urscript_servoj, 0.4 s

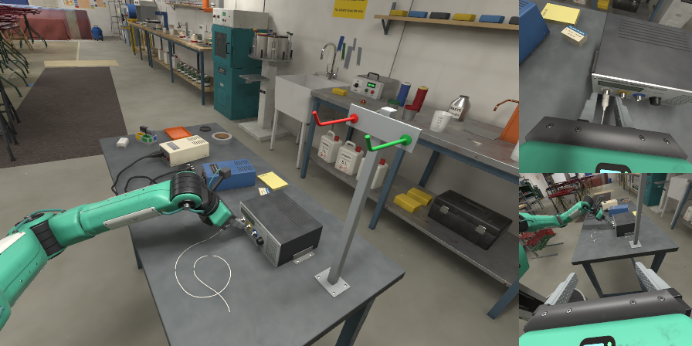R joints 61 27 -28 92 -71 89 -41, 606 -84 212, -12 90 -42, 99 14 1, 110. L joints 6 67 7 115 -126 73 28, 579 528 44, 67 9 -73, 12 -99 -1, 31. Torso joints 517. Camera 327 -26 574, 42 75 -51, 89 -45 8
servoj([1.0627, 0.4670, -0.4811, 1.6018, -1.2472, 1.5463, -0.7119]) # right
rq_move(0) # right
servoj([0.1086, 1.1765, 0.1288, 2.0089, -2.1985, 1.2807, 0.4812]) # left
rq_move(182) # left
set_torso([0.517])

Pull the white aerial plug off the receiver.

servoj([0.1086, 1.1760, 0.1317, 2.0059, -2.1917, 1.2805, 0.4796]) # left
rq_move(254) # left
